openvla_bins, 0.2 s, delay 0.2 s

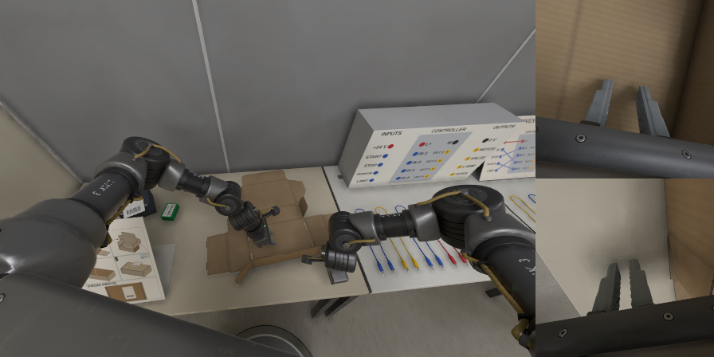R 218 311 716, 14 52 84, -15 -83 53, 13. L 13 227 782, 42 54 73, 21 73 -66, 30. Base. Camera 1543, 0 -67 -74

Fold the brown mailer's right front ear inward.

128 128 127 128 128 128 30 128 128 128 128 128 128 70 128 128 128
